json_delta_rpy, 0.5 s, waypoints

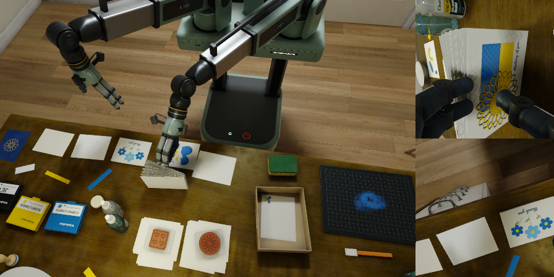R 529 -456 945, 0 0 -100, 26 97 0, 126, tips 0 -75 146, 12 74 147, -12 74 147. L 684 -198 855, 73 -15 -67, -65 15 -74, 21, tips 0 19 145, 12 -18 147, -12 -18 147. Camera 1015 46 1642, -48 -14 -87, -19 98 -5

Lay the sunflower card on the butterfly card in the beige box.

{"right": {"position": {"x": -0.1, "y": 0.0, "z": 0.0}, "rotation": {"roll": 0.2, "pitch": 0.3, "yaw": 0.0}}, "left": {"position": {"x": -8.6, "y": 2.3, "z": 6.0}, "rotation": {"roll": 0.7, "pitch": 1.0, "yaw": 0.5}, "thumb": {"thumb_x": 0.0, "thumb_y": 0.6, "thumb_z": 0.0}, "index": {"index_x": 0.0, "index_y": 0.2, "index_z": 0.0}, "middle": {"middle_x": 0.0, "middle_y": 0.3, "middle_z": 0.0}}}
